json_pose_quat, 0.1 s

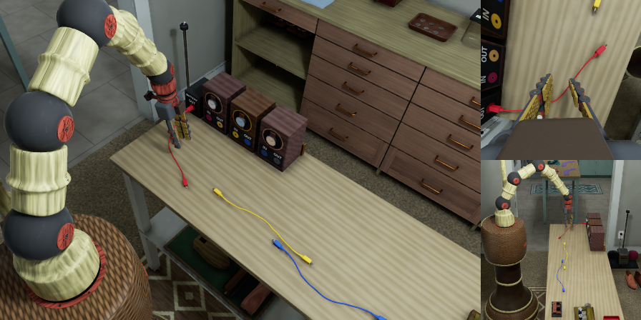R 498 344 81, 9 -15 -98, -85 -52 0, 37. Base. Camera 88 -568 1127, 39 52 -76, 83 -55 4
{"arm": {"position": [0.498, 0.344, 0.081], "rotation": [0.041, 0.869, -0.487, 0.078], "gripper": 0.037}, "base": [0.000, 0.000, 0.000]}

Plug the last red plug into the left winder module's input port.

{"arm": {"position": [0.488, 0.321, 0.079], "rotation": [0.051, 0.824, -0.560, 0.071]}}
